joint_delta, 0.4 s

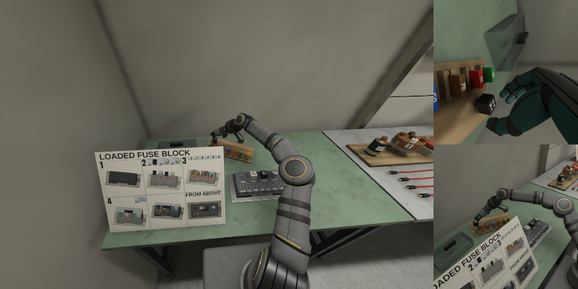R joints 35 62 69 63 -25 45 -91, 673 79 84, 57 -3 -82, 6 100 0, 35, tips 13 15 104, 18 63 105, 4 63 105. Torso joints 471. Base. Camera 24 151 592, 75 -7 -66, -9 -100 0

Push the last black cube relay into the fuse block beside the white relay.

R404524450412477473544500t500500500m500501500
